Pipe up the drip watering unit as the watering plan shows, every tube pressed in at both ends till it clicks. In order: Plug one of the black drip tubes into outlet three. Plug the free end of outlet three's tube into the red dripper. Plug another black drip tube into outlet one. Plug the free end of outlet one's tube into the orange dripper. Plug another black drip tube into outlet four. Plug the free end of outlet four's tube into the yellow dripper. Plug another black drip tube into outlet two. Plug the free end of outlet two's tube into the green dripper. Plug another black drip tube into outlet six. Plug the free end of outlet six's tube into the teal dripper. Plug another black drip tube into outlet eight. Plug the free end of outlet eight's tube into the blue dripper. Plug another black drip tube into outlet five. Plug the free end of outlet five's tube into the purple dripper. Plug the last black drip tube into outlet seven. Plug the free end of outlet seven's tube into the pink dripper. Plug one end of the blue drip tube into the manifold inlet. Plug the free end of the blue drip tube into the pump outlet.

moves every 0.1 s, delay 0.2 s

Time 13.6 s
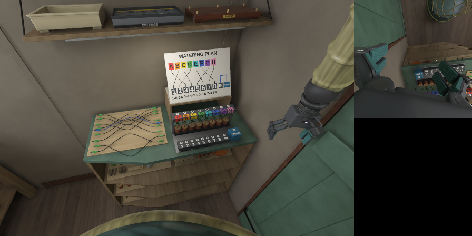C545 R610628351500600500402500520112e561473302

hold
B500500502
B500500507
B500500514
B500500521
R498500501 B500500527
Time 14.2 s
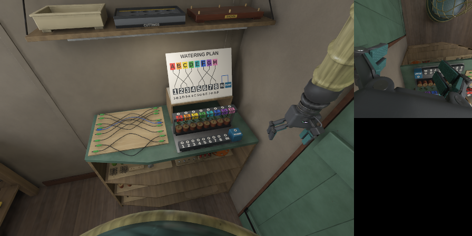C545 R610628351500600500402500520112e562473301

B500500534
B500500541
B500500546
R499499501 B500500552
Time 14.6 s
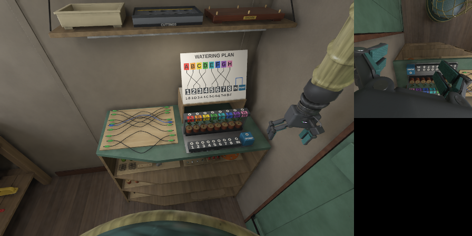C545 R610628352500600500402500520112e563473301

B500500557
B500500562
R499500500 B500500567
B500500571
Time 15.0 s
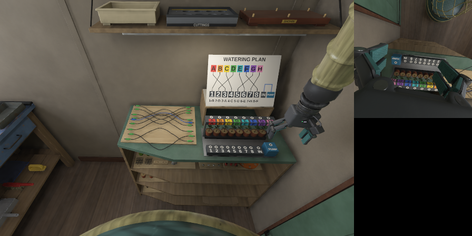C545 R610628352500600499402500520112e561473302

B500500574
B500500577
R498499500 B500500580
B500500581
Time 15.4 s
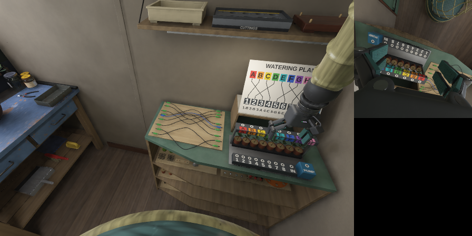C545 R610628352500600499402500520112e561473302

B500500582
B500500584
B500500584
B500500583
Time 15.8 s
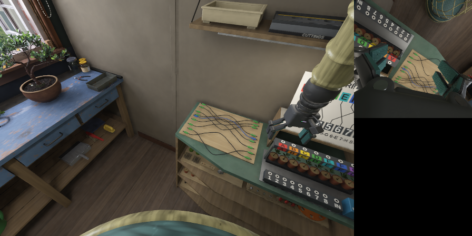C545 R610628352500600499402500520112e563473300

B500500582
B500500581
B500500579
B500500576
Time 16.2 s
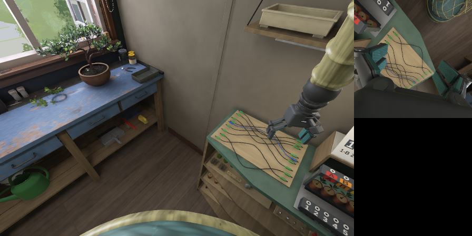C545 R610628352500600499402500520112e563473300

B500500572
R500500499 B500500569
B500500565
B500500560
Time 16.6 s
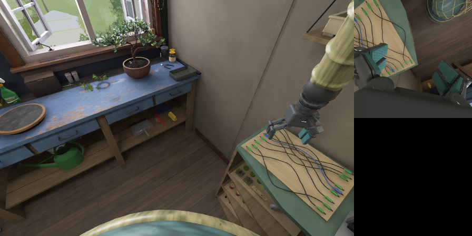C545 R610628352500600499402500520112e563473300

B500500554
B500500549
R501500499 B500500543
B500500537
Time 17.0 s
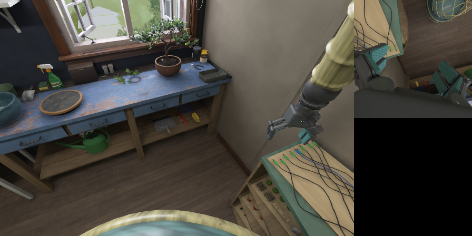C545 R610628352500600499402500520112e562473301

B500500531
R500499499 B500500524
R500499499 B500500518
R501499499 B500500511
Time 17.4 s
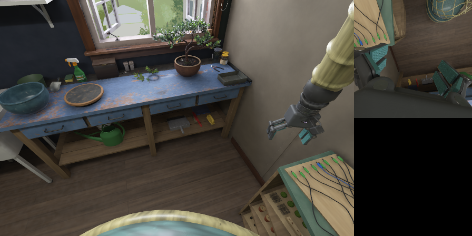C545 R610628352500600499402500520112e561473302

R501500499 B501500504
B506500500
B515500499
B526500500
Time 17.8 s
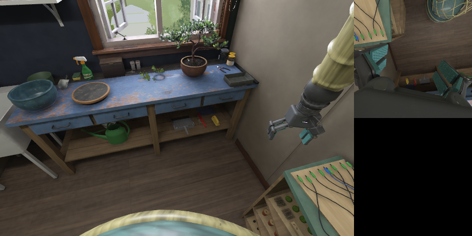C545 R610628352500600500402500520112e561473302

B535500500
B543500500
B550500500
B555500500
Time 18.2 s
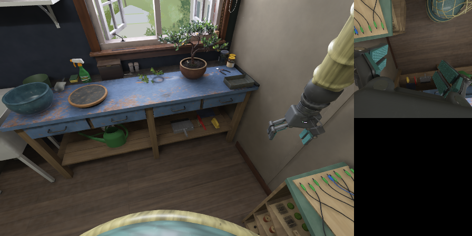C545 R610628351500600500402500520112e562473301

B559500500
B561500500
B560500500
B557500501
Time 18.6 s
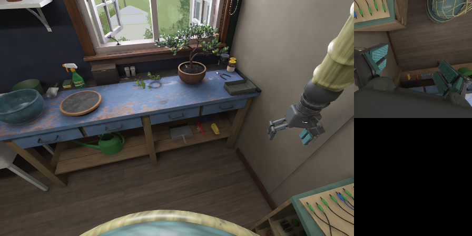C545 R610628351500600500402500520112e561473298

B553500501
B547500500
B540500500
B531500501
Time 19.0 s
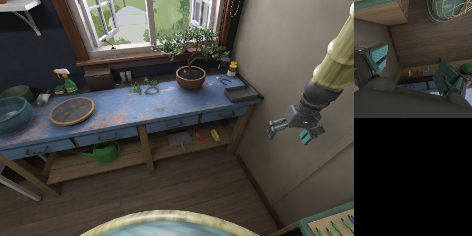C545 R610628351500600499402500520112e561473299

B521500501
B510500500
B503500497
B500500493
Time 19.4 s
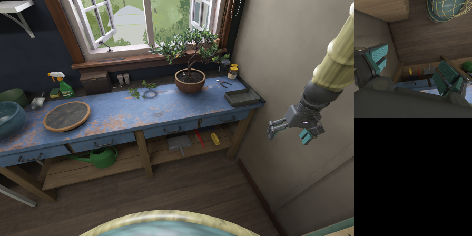C545 R610628351500600499402500520112e561473301

B499500486
B499500479
R501500500 B500500473
B500500467
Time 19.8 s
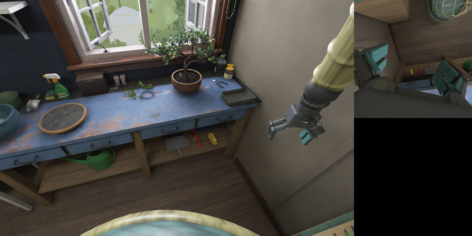C545 R610628351500600499402500520112e561473301

B499500461
R500500499 B499500455
B500500449
R501500499 B500500444
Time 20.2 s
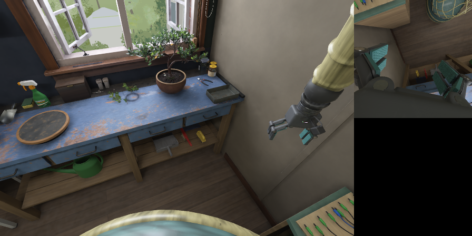C545 R611628351500600499402500520112e562473301

B500500440
B500500436
B500500431
B500500427
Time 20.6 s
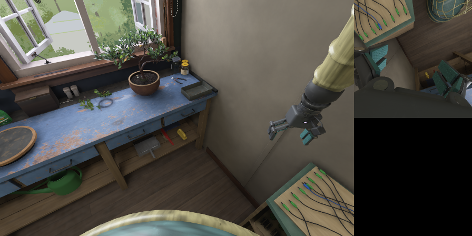C545 R611628351500600499402500520112e562473301

B500500424
B500500421
R500499499 B500500419
B500500418
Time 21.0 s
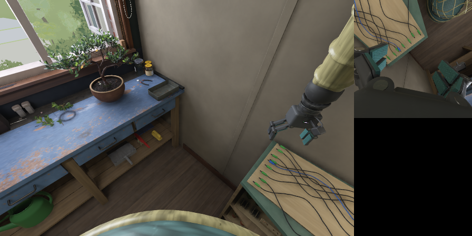C545 R611628351500600499402500520112e562473301

B500500417
B500500416
B500500416
B500500416
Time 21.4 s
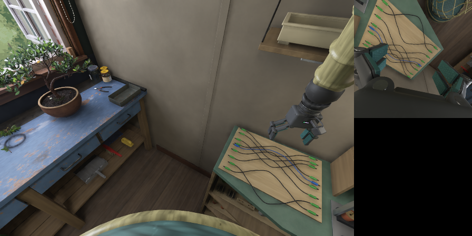C545 R611628351500600499402500520112e559473303

B500500417
B500500419
B500500421
B500500424
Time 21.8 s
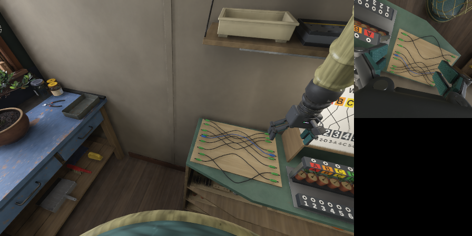C545 R611628351500600500402500520112e559473303

B500500427
B500500430
R499500500 B500500434
B500500437
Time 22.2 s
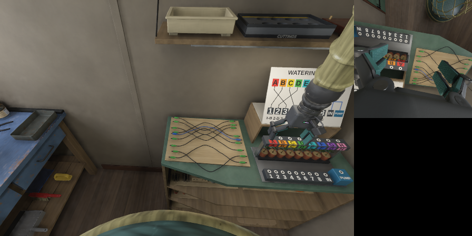C545 R611628351500600500402500520112e560473303

B500500443
B500500448
B500500453
R498499501 B500500459
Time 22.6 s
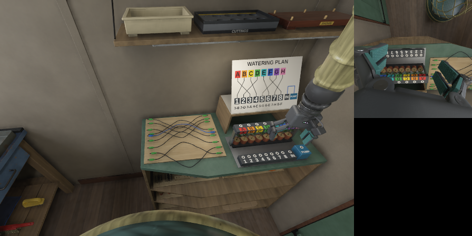C545 R611628351500600500402500520112e560473302

B500500465
B500500471
B500500478
B500500484
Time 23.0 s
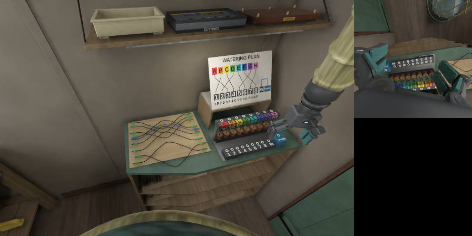C545 R611628351500600500402500520112e562473301

R498500501 B500500491
hold
hold
hold
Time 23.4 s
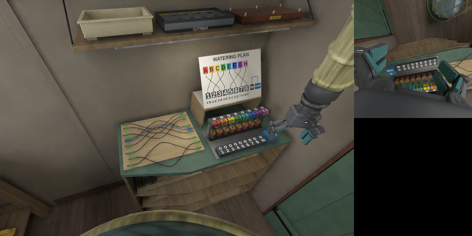C545 R610628351500600500402500520112e561473301

R500502500
R500506500e501506500
R500512500e500513499
R499518500e499519499
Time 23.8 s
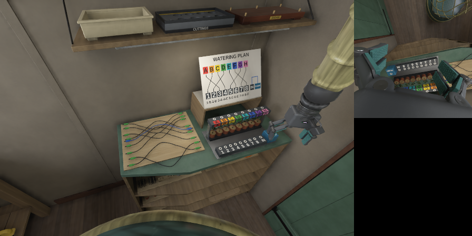C545 R610628352500600500402500520112e562472302

R499522500e501521501
R500525500e503522503
R500523500e502521502
R500520500e500520500
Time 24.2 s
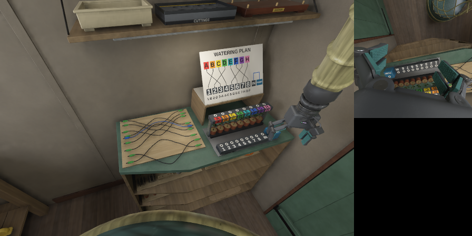C545 R610629351500600499402500520112e562474302

R500519499e500520499
R500520499e500520499
R500521499e500521500
R500521500e500521500
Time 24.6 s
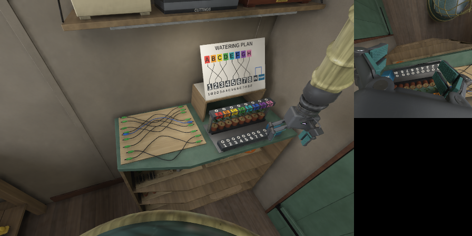C545 R610629351500600500402500520112e563474302

R500520500e500521500
R499520500e500520500
R499519500e500520500
R500520500e500520500
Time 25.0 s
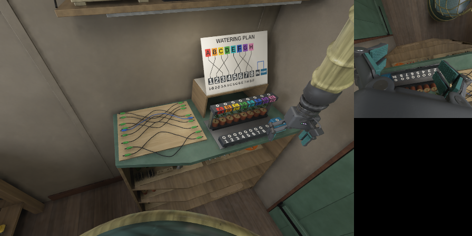C545 R610630351500600500402500520112e563474302

R500520500e500520500
R500519500e500520499
R500519500e499520499
R500518500e498520499
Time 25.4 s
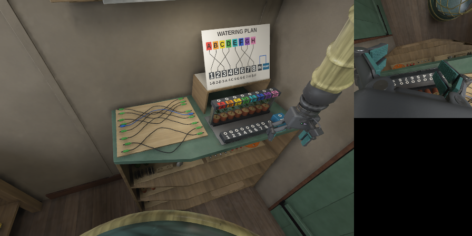C545 R611629351500600500402500520112e563472302

R499514500e497517496
R499508500e497511497
hold
hold
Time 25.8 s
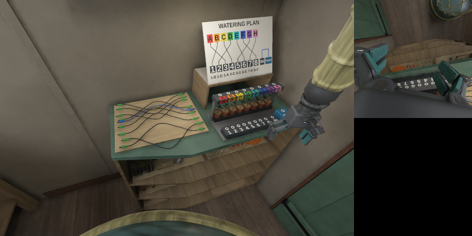C545 R610628351500600500402500520112e561473301

hold
hold
hold
R486500506500505500496
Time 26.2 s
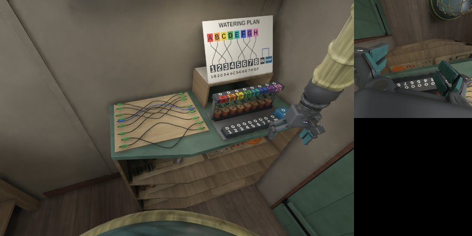C545 R610628351500600500402500520112e561473301

R470500513500510500490
R459501519500513500500
R454501522500516500494e461507507
R452501522500517500500e472504502
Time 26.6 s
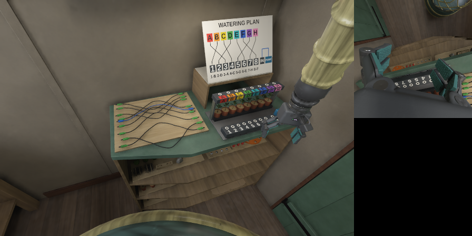C545 R597628358500600500406500535099e551475304

R455502520500516501500e487500498
R473501512501510501500e508496496
R491500504e525492494
R499499500e533492493
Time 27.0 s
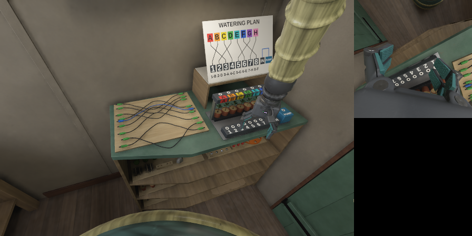C545 R582629365501600500415501552096e543475304

Re533494494
Re531495494
Re530497495
R500500500e529498495
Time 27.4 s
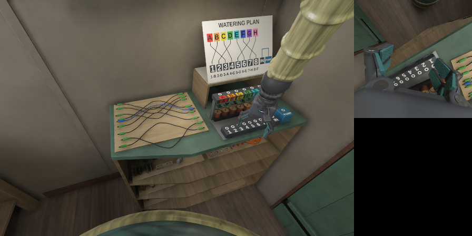C545 R582628365500600500415500552096e556472301

R501500500e529498495
R493500503500503500494e521500498
R473500512500510500500e494503505
R457501520500515500488e467506511
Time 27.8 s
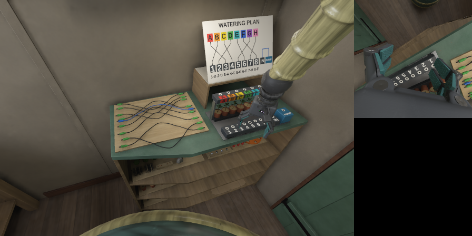C545 R579629366500600500417500555090e567472299

R450501523500517500500e454508513
R450501523500517500495
R452501522500517501500
R461501518500514501500e469509506
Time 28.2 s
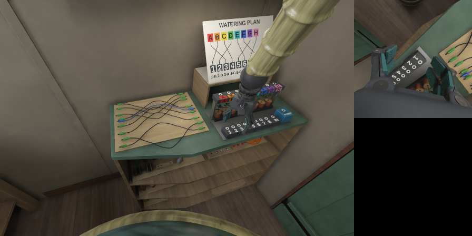C545 R562629375501600500431501572077e549475304

R478500510500507501500e499503503
R493500503e524498501
R501500500501500501500e533497501
R502500499e534498501
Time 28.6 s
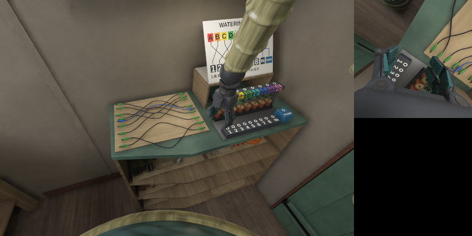C545 R551629380500600499441501581077e546477306

Re533499501
Re532501501
Re531502501
R497500502500502500494e525504502
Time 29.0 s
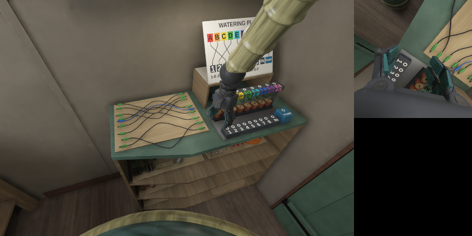C545 R551629380500600500441500581077e559477307

R479500510500508500500e497506507
R460502518500514500489e475509513
R453505521500516500500e465512516
R459511519500515500500e464514516
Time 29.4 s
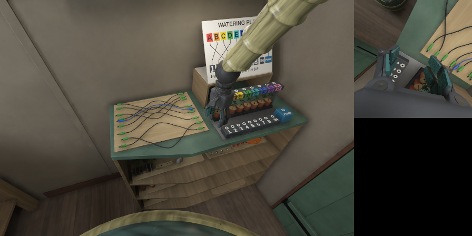C545 R539630385500600500453500589066e560479310

R475518512500512501500
R487522506500509501500
R495517503501505500500
R498510501501502500500
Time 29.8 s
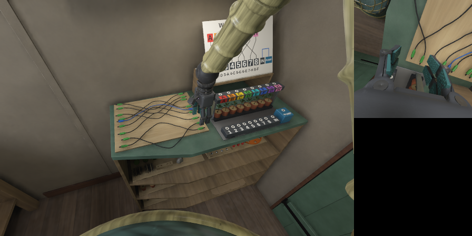C545 R529638390500600499469501595066e547486317

R499505499
hold
hold
R500500500
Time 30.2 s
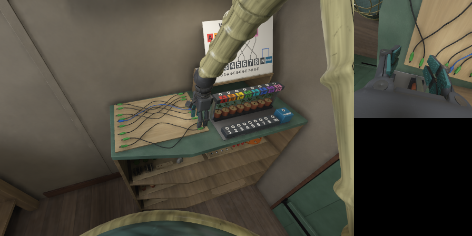C545 R529640390500600500470500595066e546488318

hold
R501500500
hold
R500500500500500500484
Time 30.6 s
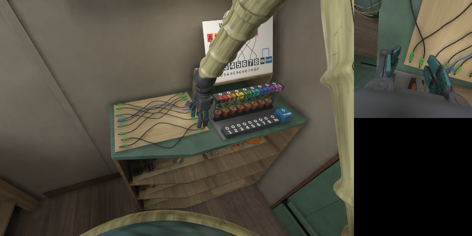C545 R530640390500600500470500595066e546488318

R499504505
R499511513500501500470
R499517520
R499521524500501500492
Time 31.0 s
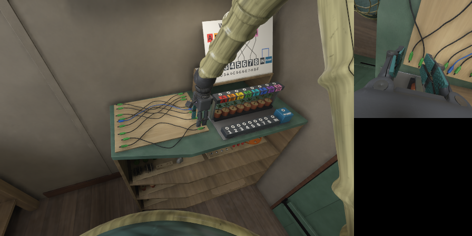C545 R529642393500600500470500595038e546490321

R499520519
R499519511500500500500
R499515504
R499510501
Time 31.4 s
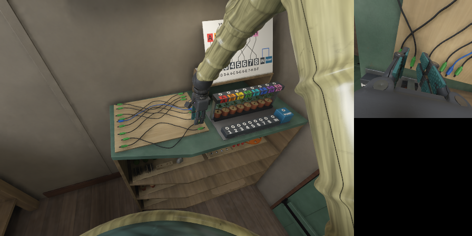C545 R529651401500600499471501596030e545499328

R500505500
hold
hold
hold
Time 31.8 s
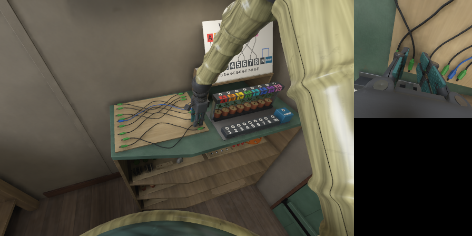C545 R529654401500600500471500596030e545501330

R500501499
R500503499
R500505500
R500506500
R500506500
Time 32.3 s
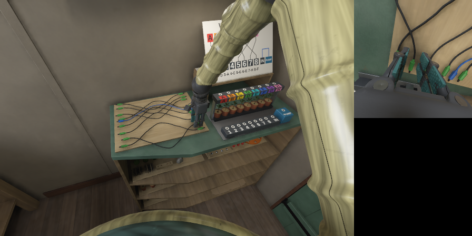C545 R529655401500600500471500596030e544502330

R499505500
R500500500
hold
hold
